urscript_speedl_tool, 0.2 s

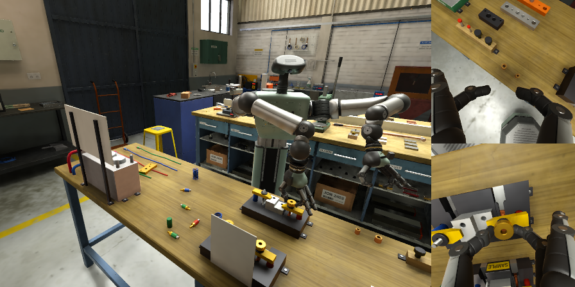R 330 548 788, 0 100 0, 73 0 -69, 28, tips 0 -23 144, 23 89 140, 0 23 146, -23 87 141. L 663 466 774, -4 82 -56, -100 0 8, 39, tips 0 30 129, 23 -101 131, 0 -28 131, -23 -103 129. Base. Camera 655, 1 35 94, 100 -2 0

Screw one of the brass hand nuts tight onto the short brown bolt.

speedl(in_tool([-0.001, 0.001, -0.002, 0.00, 0.00, -0.43]), a=5) # right
rq_move(229) # right
set_thumb([0.000, 0.000, 0.000]) # right
set_index([0.000, 0.000, 0.000]) # right
set_middle([0.000, 0.000, 0.000]) # right
set_ring([0.000, 0.000, 0.000]) # right
speedl(in_tool([0.000, 0.000, 0.000, 0.00, 0.00, 0.00]), a=5) # left
rq_move(174) # left
set_thumb([0.000, 0.000, 0.000]) # left
set_index([0.000, 0.000, 0.000]) # left
set_middle([0.000, 0.000, 0.000]) # left
set_ring([0.000, 0.000, 0.000]) # left
set_base([0.000, 0.000, 0.00])
